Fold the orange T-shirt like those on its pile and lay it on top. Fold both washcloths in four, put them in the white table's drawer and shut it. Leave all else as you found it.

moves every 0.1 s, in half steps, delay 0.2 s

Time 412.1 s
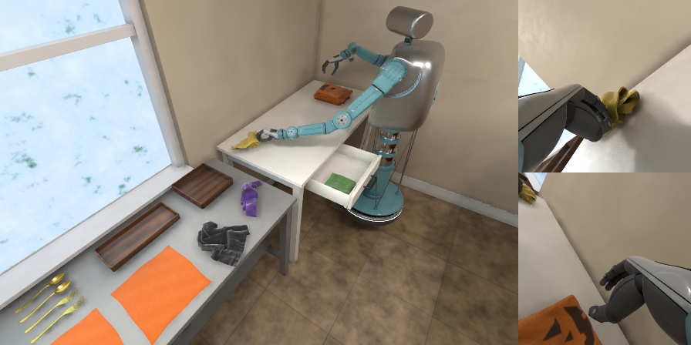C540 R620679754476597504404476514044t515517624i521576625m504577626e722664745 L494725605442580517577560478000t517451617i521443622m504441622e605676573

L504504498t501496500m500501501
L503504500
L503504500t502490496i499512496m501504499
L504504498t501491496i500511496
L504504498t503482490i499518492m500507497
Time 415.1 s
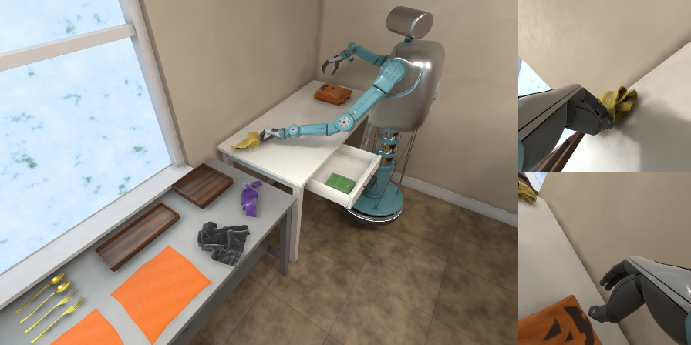C540 R620679754476597504404476514044t515517624i521576625m504577626e722664745 L498724604446583515580556478000t515456624i521446625m504448625e607677566

L528464502494496478500t500509500i500491500m500491500
L528466502494496478500t500503500i500497500m500497500
L524468501495496479500t500507500i500494500m500494500
L518474501495496485500t500504500i500497500m500497500
L513482501498498490500t500509500i500491500m500492500
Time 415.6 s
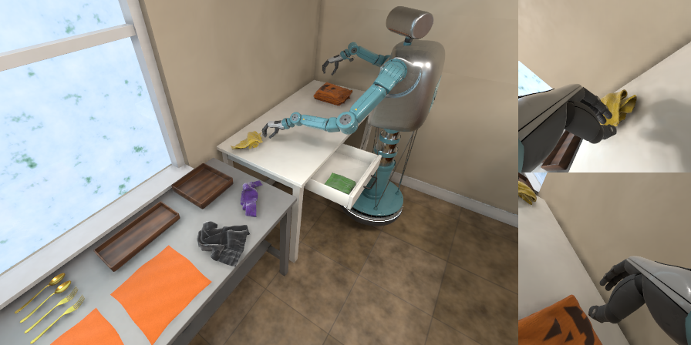C540 R620679754476597504404476514044t515517624i521576625m504577626e722664745 L506715604463592509590538479015t515468624i521438625m504438626e605669553

L507490501500500494500t500507500m500493500
hold
Li500498500
L500500500i500499500
hold
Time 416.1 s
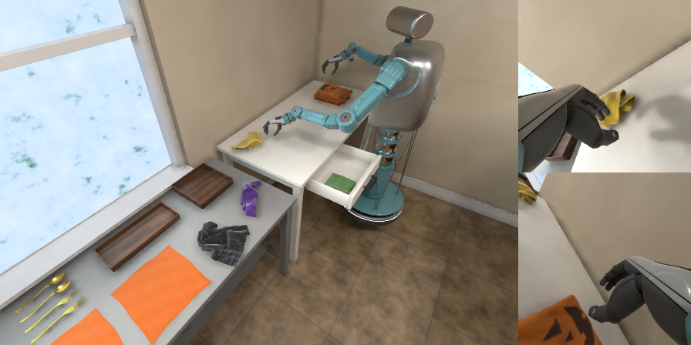C540 R620679754476597504404476514044t515517624i521576625m504577626e722664745 L510711604471595506593530480033t515477624i521429625m504429625e603665551

L499500504
L493500510500504503500
L486500520502508507500
L481502532504514510500
L476504540505516513500t500501500
L471504545505518515500
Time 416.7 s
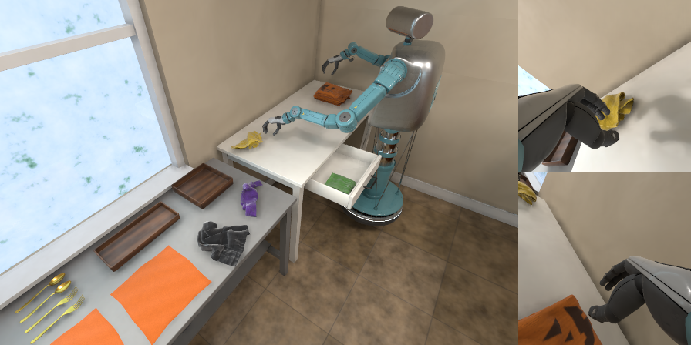C540 R620679754476597504404476514044t515517624i521576625m504577626e722664745 L508711607469595508592532478034t515478624i521428625m504428625e603666553

L470504546505518515500
L471506545505518513500
L475506537504516510500
L481506529503510508500
L488510519503506506500
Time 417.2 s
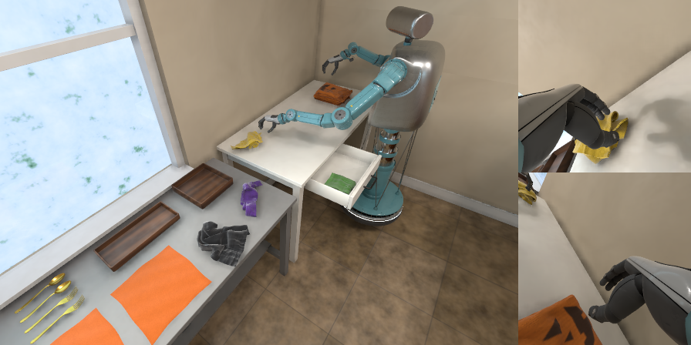C540 R620679754476597504404476514044t515517624i521576625m504577626e722664745 L500712619460590517583544465035t515478624i521428625m504428625e599666562

L492514509
L496522502
L499528501
L499532501
L496530502
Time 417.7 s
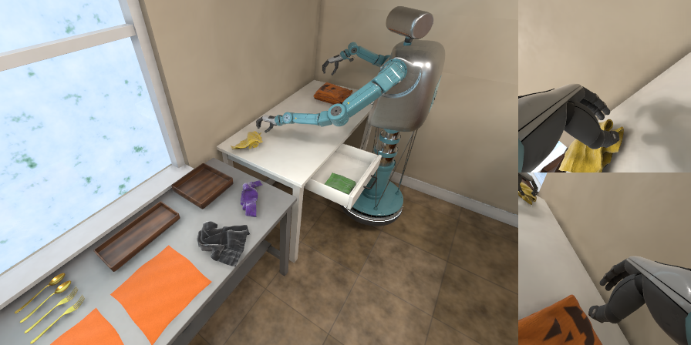C540 R620679754476597504404476514044t515517624i521576625m504577626e722664745 L497715623457588522579548461035t515478624i521428625m504428625e596665568

L493528504t501500500
L489522506
L486516509t500499500i500501500m500501500
L485510507t500499500
L486504503
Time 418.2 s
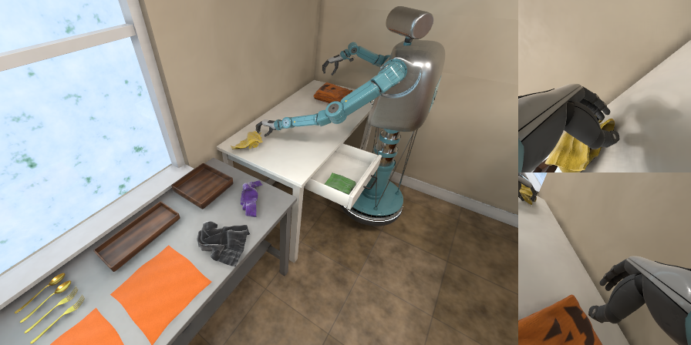C540 R620679754476597504404476514044t515517624i521576625m504577626e722664745 L496723624457588522579548461035t515478624i521428625m504428625e594665575

L492498500
hold
hold
hold
hold
